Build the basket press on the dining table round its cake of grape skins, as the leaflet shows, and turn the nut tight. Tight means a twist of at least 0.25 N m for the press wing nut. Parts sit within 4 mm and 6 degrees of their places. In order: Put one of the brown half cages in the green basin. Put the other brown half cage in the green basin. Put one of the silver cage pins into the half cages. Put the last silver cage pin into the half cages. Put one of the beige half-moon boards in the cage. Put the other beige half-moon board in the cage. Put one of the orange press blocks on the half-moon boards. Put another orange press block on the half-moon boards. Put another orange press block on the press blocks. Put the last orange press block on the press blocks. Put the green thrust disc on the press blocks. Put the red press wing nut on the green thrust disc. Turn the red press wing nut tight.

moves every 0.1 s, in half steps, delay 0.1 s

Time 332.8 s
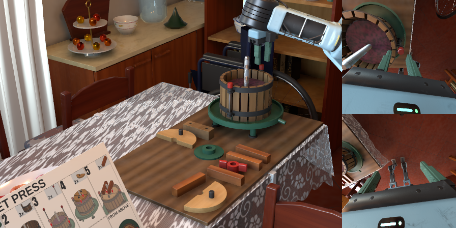C525 R661622772499600500580500560110e733585794 L583668726501600499576500565040e566602651

L495506387500434500500e501540385
L492510374498426500500
L491512368498422500500
L487512366498420500500
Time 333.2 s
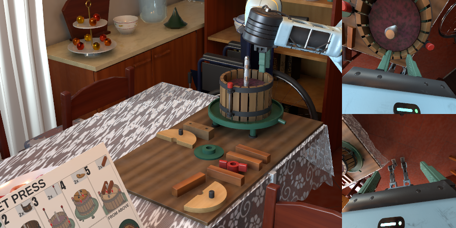C525 R661622771499600500580500560110e733585794 L582668703500600499539500592040e567609627

L483516367498418498500
L479522369498420500500
L473530370498420500500e584632399
L466536373498420500500e597612412
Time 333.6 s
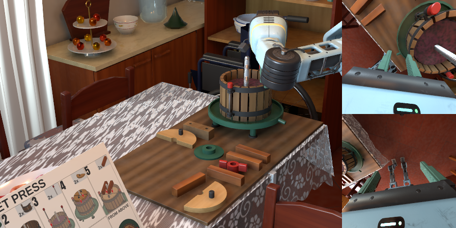C525 R661622771499600500580500560110e733585794 L578672675501600500480500598040e577632599

L462542373496418500500e604568417
L458542372496418500500e603526425
L456540374496420500500e599490431
L450540375496420502500e585472445
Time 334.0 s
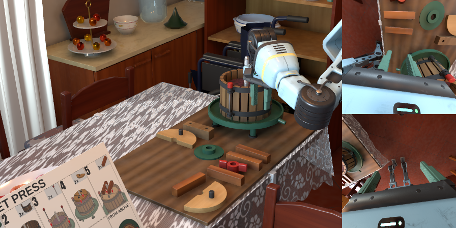C525 R661622771499600500580500560110e733585794 L570680648502600500428501570040e598649581

L445538379496422502500e569484462
L439538380498422502500e551500478
L435540384498420502500e534508488
L435540386498422502500e517508496
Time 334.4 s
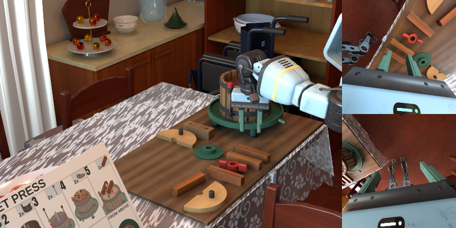C525 R661622771499600500580500560110e733585794 L558688623502600500402502518040e614646572

L431540385498422502500e504508500
L426540389498422502500e483506508
L423538397498424502500e470504513
L425536401498428502500e458500517
